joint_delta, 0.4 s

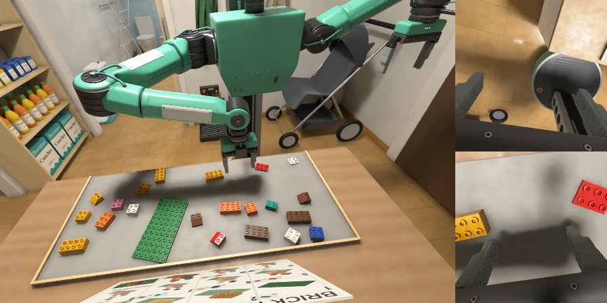R joints 90 44 -104 124 -99 78 -99, 450 -154 62, 0 1 -100, -1 100 1, 82. L joints -7 115 25 126 -60 88 -137, 398 370 320, 0 0 -100, 0 -100 0, 110. Torso joints 616. Base. Camera 954 -251 567, -76 9 -65, 17 98 -7

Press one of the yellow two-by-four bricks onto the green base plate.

R506518502506506503482468 L500500500501500500501500 B500500500
